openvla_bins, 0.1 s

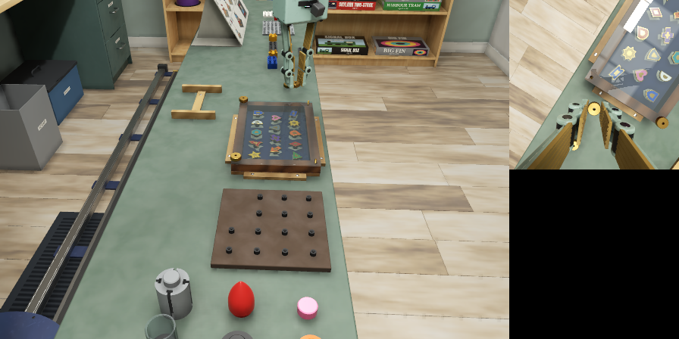R 114 -254 1185, 0 81 59, -93 22 -30, 23. Base. Camera 589, 0 -80 -60

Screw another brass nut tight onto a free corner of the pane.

130 129 126 128 107 113 1 128 128 128
